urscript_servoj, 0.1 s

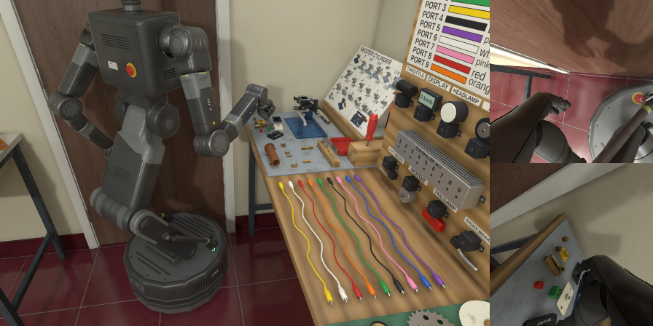R joints -11 18 7 121 26 -65 -52, 392 -302 868, 35 -36 -87, 71 70 0, 63, tips 15 -7 124, 15 100 125, 6 43 74, -10 41 65, -22 39 60. L joints -44 6 1 76 3 -39 89, -71 258 531, -11 -55 -83, 5 -84 55, 96, tips 15 12 123, 21 -106 124, 4 -106 125, -13 -107 122, -28 -104 102. Torso joints 384. Base. Camera -747 -973 1484, 69 49 -54, 58 -82 0
servoj([-0.1863, 0.3090, 0.1243, 2.1046, 0.4547, -1.1301, -0.9008]) # right
rq_move(88) # right
set_thumb([0.015, -0.007, 0.124]) # right
set_index([0.015, 0.100, 0.125]) # right
set_middle([0.006, 0.043, 0.074]) # right
set_ring([-0.010, 0.041, 0.065]) # right
set_little([-0.022, 0.039, 0.060]) # right
servoj([-0.7691, 0.1120, 0.0245, 1.3319, 0.0594, -0.6856, 1.5571]) # left
rq_move(0) # left
set_thumb([0.015, 0.012, 0.123]) # left
set_index([0.021, -0.106, 0.124]) # left
set_middle([0.004, -0.106, 0.125]) # left
set_ring([-0.013, -0.107, 0.122]) # left
set_little([-0.028, -0.104, 0.102]) # left
set_torso([0.384])
set_base([0.000, 0.000, 0.0000])

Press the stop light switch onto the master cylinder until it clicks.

servoj([-0.0903, 0.3608, 0.1580, 2.0214, 0.6399, -1.2821, -0.8595]) # right
rq_move(130) # right
set_thumb([0.015, 0.004, 0.122]) # right
set_index([0.015, 0.087, 0.120]) # right
set_middle([0.006, 0.043, 0.075]) # right
set_ring([-0.010, 0.041, 0.066]) # right
set_little([-0.021, 0.039, 0.060]) # right
servoj([-0.7691, 0.1120, 0.0245, 1.3313, 0.0592, -0.6845, 1.5572]) # left
set_base([0.000, 0.000, 0.0004])
